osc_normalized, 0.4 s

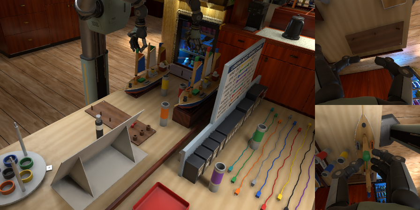R 387 -118 1140, -6 5 -100, -99 9 7, 17, tips 0 -19 144, 23 19 146, 0 15 146, -23 15 146. L 581 292 1070, 0 0 -100, -90 43 0, 32, tips 0 26 129, 23 -103 129, 0 -24 131, -23 -103 129. Base. Camera 1187 -1313 1726, -38 72 -57, 86 51 7

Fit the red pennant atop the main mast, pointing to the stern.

[0.002, -0.001, 0.024, 0.000, 0.000, 0.000, 0.64, 0.000, 0.000, 0.000, 0.000, -0.008, -0.001, 0.000, 0.000, 0.000, 0.000, 0.000, 0.000, 0.000, 0.000, 0.000, 0.000, 0.000, 0.000, 0.49, 0.000, 0.000, 0.000, 0.000, 0.000, 0.000, 0.000, 0.000, 0.000, 0.000, 0.000, 0.000, 0.000, 0.000, 0.000]
